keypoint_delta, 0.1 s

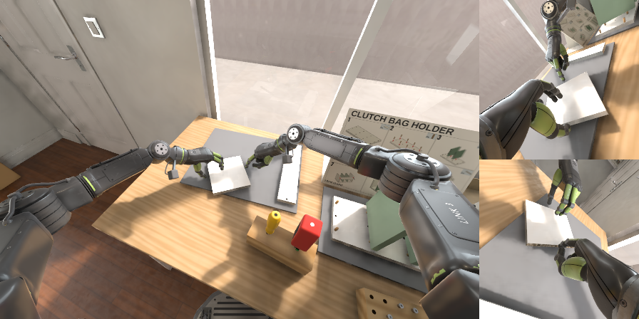R 94 567 476, 0 100 0, -94 0 34, 0, tips 33 78 94, 29 110 121, 5 41 64, -10 38 59, -22 38 55. L -106 553 447, 31 95 8, -85 31 -42, 57, tips 14 -10 124, 24 -82 125, 6 -82 125, -10 -40 67, -22 -39 60. Base. Head 0 47. Camera 606, 0 74 68, 100 0 0

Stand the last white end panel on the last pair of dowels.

R501507500499500500499500500t500500500i500500501m500499501r500500500l500500500 L501511501505499502497502498t501499500i500500500m500500499r500500500l500500500 B500500500 E499500
